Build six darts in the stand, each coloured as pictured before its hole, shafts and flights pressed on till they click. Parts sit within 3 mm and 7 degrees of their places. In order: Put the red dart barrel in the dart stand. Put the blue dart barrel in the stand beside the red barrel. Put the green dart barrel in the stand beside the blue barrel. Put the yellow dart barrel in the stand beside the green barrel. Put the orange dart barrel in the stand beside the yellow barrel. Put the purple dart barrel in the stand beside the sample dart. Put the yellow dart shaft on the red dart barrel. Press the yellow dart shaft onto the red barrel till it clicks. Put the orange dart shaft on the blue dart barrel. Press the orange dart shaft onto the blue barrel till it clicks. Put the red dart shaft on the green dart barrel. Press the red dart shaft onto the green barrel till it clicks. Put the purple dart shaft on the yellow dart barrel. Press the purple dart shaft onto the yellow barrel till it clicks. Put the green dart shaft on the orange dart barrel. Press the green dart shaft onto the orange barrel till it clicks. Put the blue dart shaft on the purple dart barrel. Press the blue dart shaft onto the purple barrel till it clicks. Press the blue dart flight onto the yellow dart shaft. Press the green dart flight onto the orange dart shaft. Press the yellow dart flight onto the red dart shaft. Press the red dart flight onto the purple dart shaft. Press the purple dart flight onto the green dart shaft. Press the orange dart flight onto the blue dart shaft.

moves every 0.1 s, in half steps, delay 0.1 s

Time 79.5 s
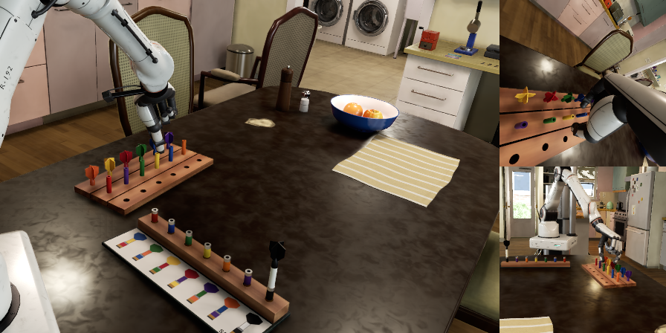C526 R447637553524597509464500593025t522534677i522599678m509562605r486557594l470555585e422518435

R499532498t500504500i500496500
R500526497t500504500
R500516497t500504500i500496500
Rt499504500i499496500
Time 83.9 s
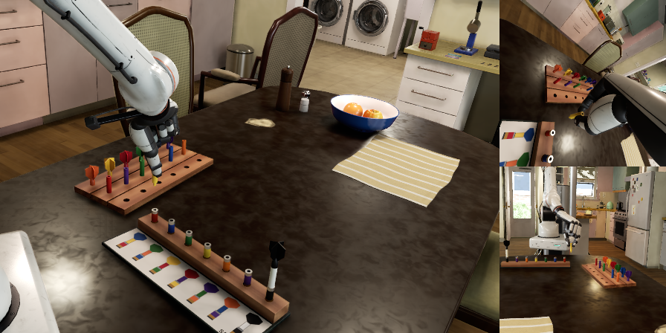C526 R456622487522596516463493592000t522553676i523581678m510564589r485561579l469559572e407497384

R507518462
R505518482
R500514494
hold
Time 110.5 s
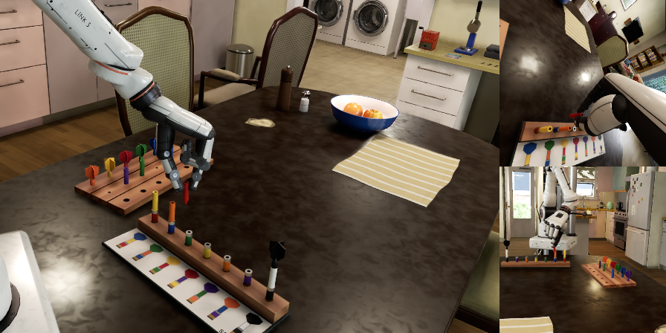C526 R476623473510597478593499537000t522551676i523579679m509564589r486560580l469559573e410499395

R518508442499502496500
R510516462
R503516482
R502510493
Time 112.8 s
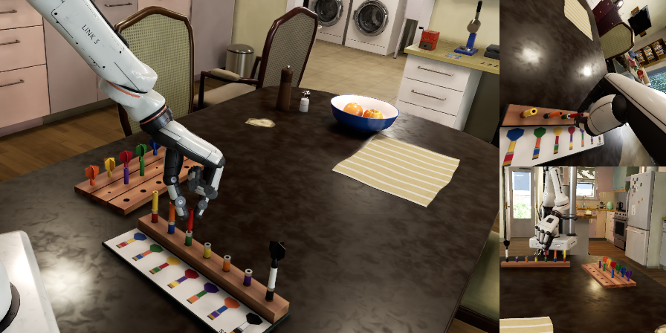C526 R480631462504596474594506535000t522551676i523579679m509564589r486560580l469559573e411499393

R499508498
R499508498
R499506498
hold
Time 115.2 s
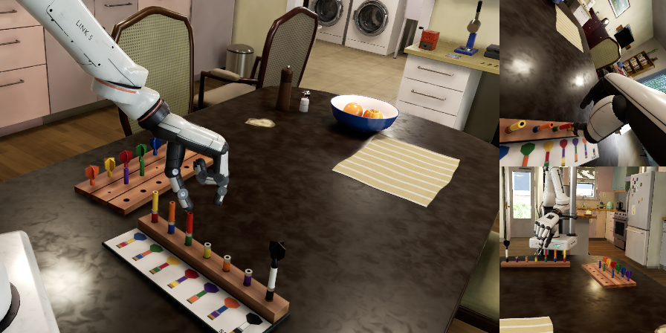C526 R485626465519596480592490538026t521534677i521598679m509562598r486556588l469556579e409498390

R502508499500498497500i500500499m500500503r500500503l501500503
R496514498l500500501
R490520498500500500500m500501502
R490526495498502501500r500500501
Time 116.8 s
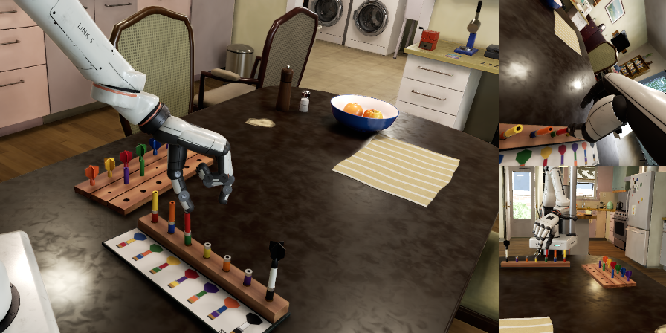C526 R487626465522596481591486539031t529528678i522600678m509562605r486557594l469555585e410498391

R498488501t496503499
R491478508t495504499
R477478525500500503500t496503499
R460486543498502504500
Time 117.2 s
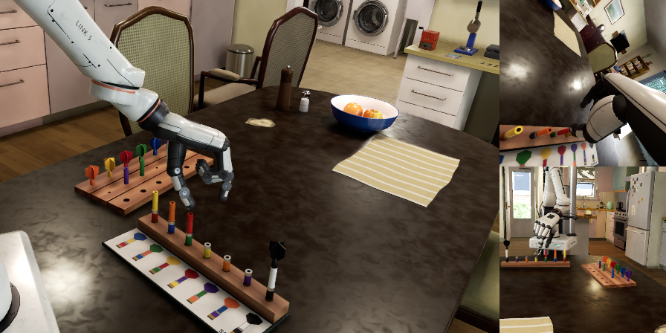C526 R485623467523596482591486539028t523532677i522600678m509562605r486557594l469555585e409498390

R446496560498502504500
R440504568498502504500
R437508571497500505500
R437512571498500507500
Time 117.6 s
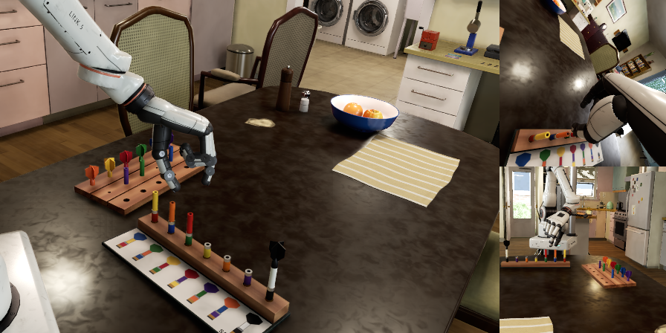C526 R475622479520596480592488538026t522533676i522600678m509562605r486557594l469555585e409499397

R439512570
R437512571500502506500
R437510571498502507500
R437510571498500507500
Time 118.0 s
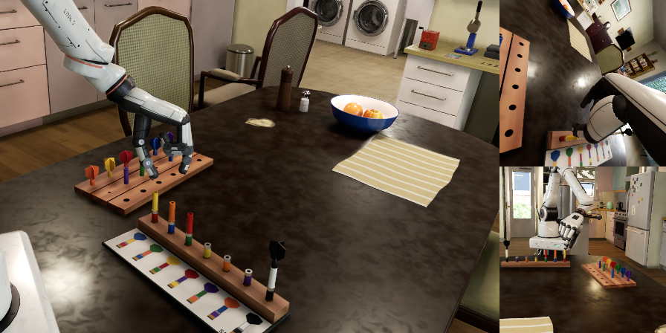C526 R461625495517596478592492537026t522533676i522600678m509562605r486557594l469555585e409502410

R439510570500500506500
R439510570501500507500
R439512570501500507500
R437514568500500506500
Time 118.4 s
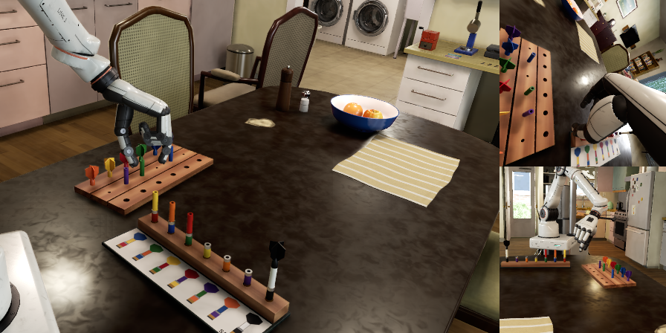C526 R447628511513596476593496537026t522533676i522600678m509562605r486557594l469555585e406508423

R444518560
R454520551501502504500
R471524534
R483524520
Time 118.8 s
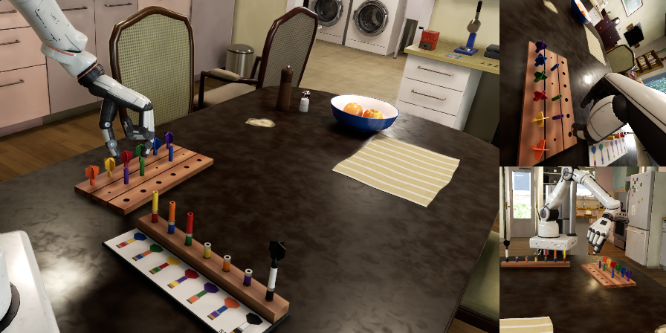C526 R435632524511596475593499536026t522533676i522600678m509562605r486557594l469555585e402516435

R492520507
R500510500501500502500
hold
hold
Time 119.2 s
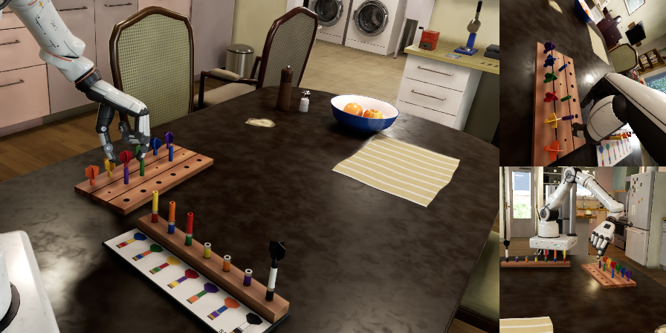C526 R432636527510596475593500536026t522533676i522600678m509562605r486557594l469555585e401519438

R500498497
hold
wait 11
R499510498500498503500t500504500i500496500
R500524497
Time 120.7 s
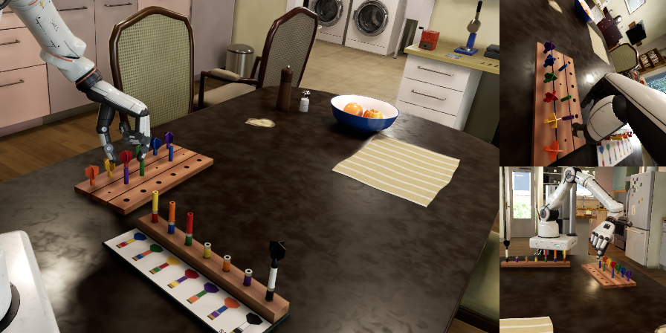C526 R433636527509597476593500536026t522533676i522600678m509562605r486557594l469555585e401519438

R502536496
R502536499t500504500i500496500
R499526498
R499514498t500503500i500496500
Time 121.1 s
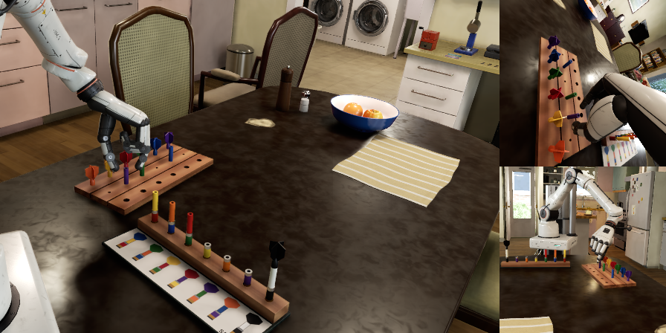C526 R433643527508597475593501536020t522537676i522596678m509562605r486557594l469555585e402521441

Rt500503500i500496500
Rt500503500i500496500
Rt500504500i500496500
Ri500496500
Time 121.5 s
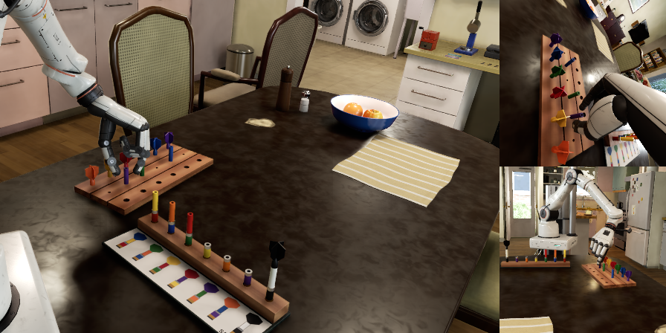C526 R432646527508597476593501536013t522542676i522591678m509562605r486557594l469555585e402522442

Rt499504500i500496500
Rt499504500i500495500
Ri500495500
Rt500504500i500495500
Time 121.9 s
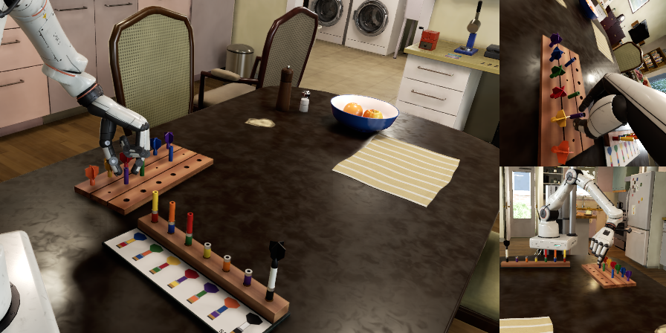C526 R432645527508597476593501536007t521546676i522586678m509562605r486557594l469555585e401522442

Rt500504500i500495500
Rt500504500i501495500
Rt500504500i501495500
Rt500501500i500498500
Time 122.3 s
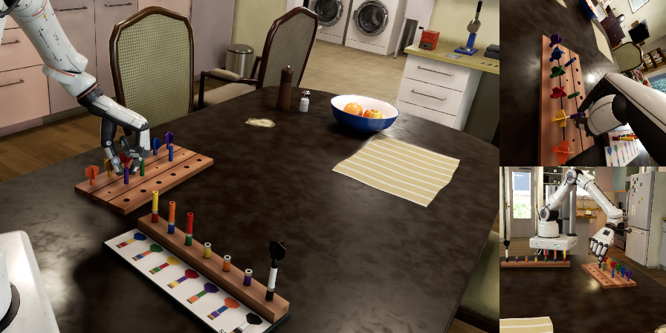C526 R432645527508597476593501536000t521550677i523581678m509562605r486557594l469555585e401522442

Rt501505498i501495498m500500498r500500498l501500498
Rt501507497i501493497m500499495r500500496l501501496
Rr500500496
Rt501508498i501492498m500500495r500500496l501501496
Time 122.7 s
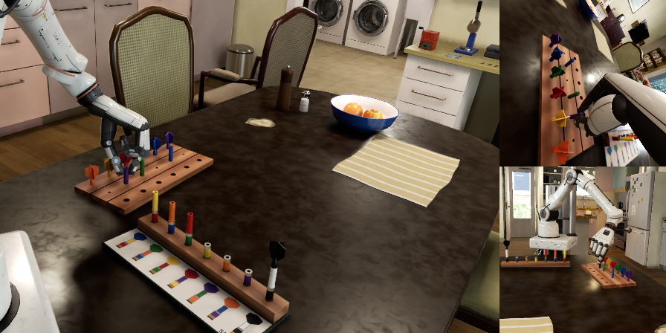C526 R432645527508597476593501536000t521551676i523579678m509562603r486557592l470556583e401522442

Ri501493498m500500495r500500496l501501497
Rr500500496l501501497
Rm500500496r500501496l500501497
Rm500500496r500501496l500500497
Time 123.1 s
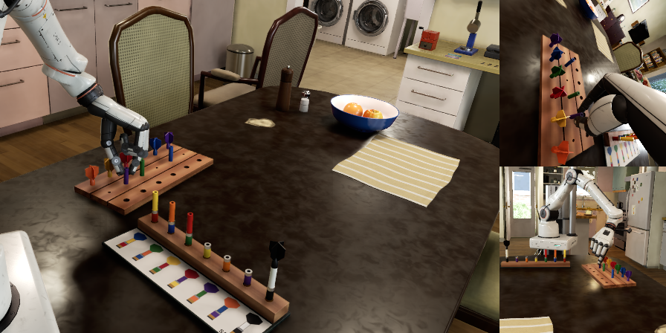C526 R432645527508597476593501536000t521551676i523579678m509561597r486557586l470557578e401522442

Rm500500496r500501496l500501497
Rm500500496r499501496l500501497
hold
Rm500501497r499502498l500501498
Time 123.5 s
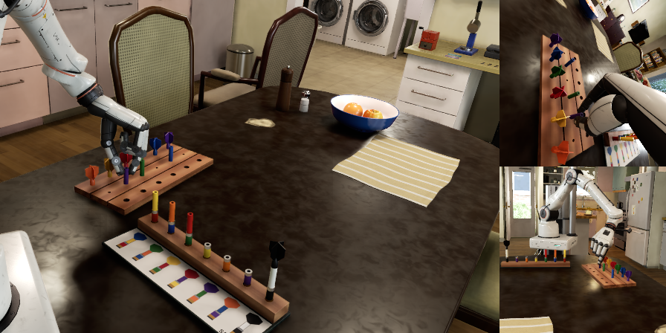C526 R432645527508597476593501536000t521551676i523579678m509562593r486558582l470558574e401522442

R502494499
R502486499
R505472496m500501499r500502499
R513458491
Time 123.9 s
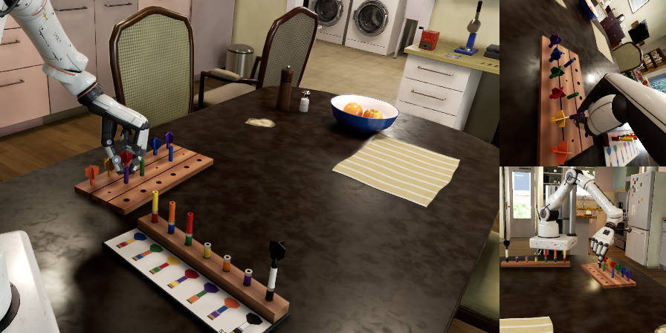C526 R433644527508597476593501536000t521551676i523579678m509563590r486560580l469559573e402521441

R537456478
R562462464
R578472456
R583476449502500499500
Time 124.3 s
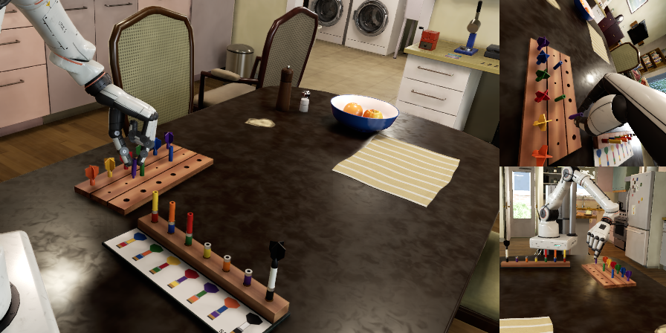C526 R440636523508597476593501537000t521551676i523579678m509564589r486561580l469559572e405516435

R582480442
R578480437500500497500
R574482433
R570482428500500497500
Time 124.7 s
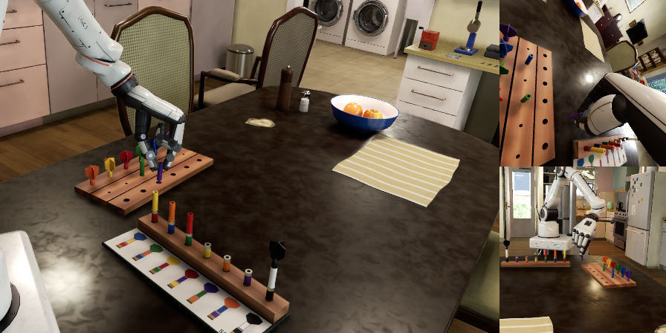C526 R458632511509597477593501537000t521551676i523579678m509564589r486561580l469559572e411509425

R564480425
R561480420499500496500
R555482417
R551482415500500497500
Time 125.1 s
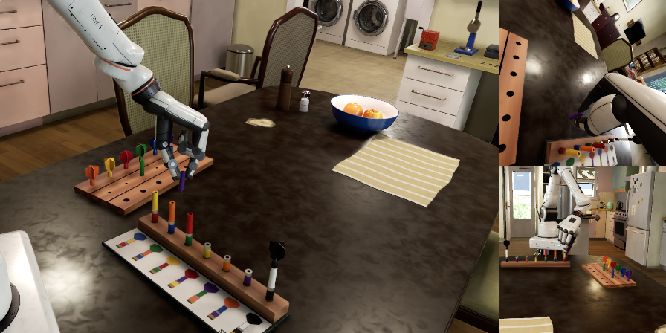C526 R473628495510597477593500537000t521551676i523579678m509564589r486561580l469559572e414504412

R547480411502500496500
R540482409
R537484406
R533486407
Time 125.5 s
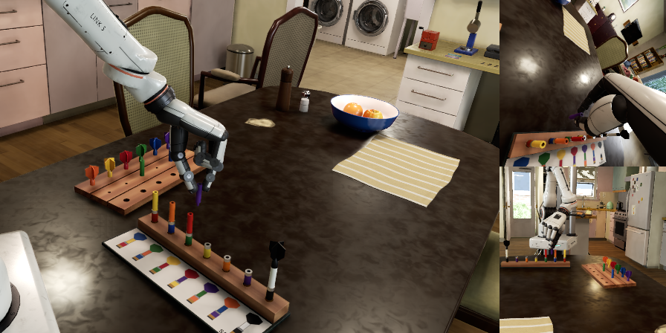C526 R484624473511597478593498537000t521551676i523579678m509564589r486561580l469559572e411499394

R524492412497502497500
R518498423499502496500
R511510445
R507518465
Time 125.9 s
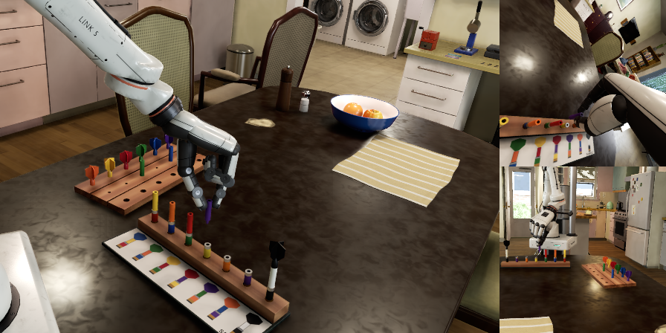C526 R489623457512597478593497537000t521551676i523579678m509564589r486561580l469559572e408498385

R502516485
R500510494
R500504500
hold
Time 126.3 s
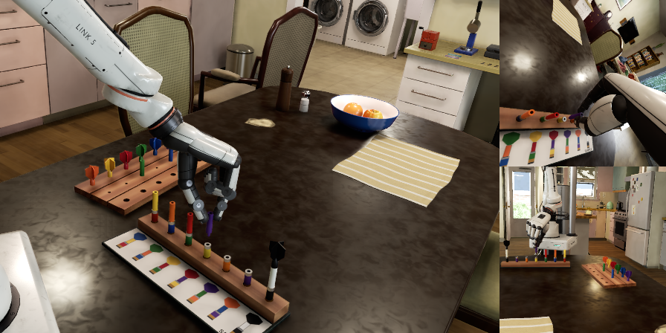C526 R490626453513597478593496537000t521551676i523579678m509564589r486561580l469559572e408498385

hold
hold
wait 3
R500502497
R500506497502498499500
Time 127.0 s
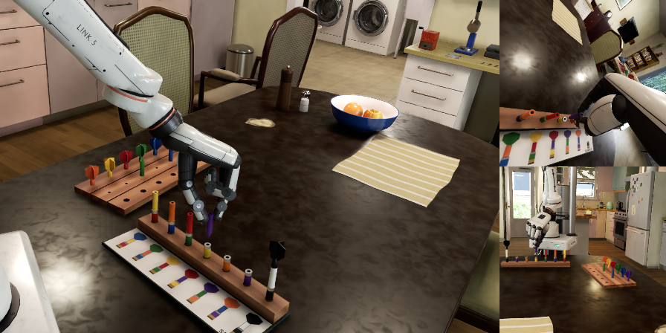C526 R490626453513597478593496537000t521551676i523579678m509564589r486561580l469559572e408498385

R500510497
R499510496503500497500
R499510496
R499510498
